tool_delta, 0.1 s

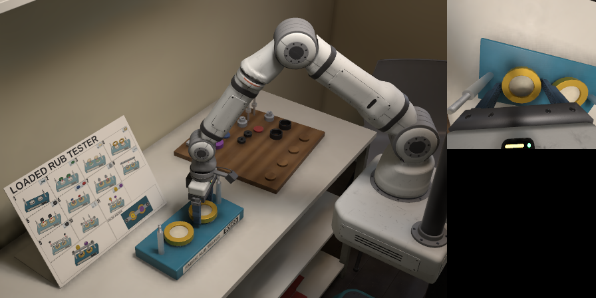R -49 1135 1281, 0 100 0, -31 0 -95, 89. Base. Camera 1203, 0 58 81, 100 -1 0

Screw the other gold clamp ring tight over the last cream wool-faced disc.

R500500500500500500487 B500500500
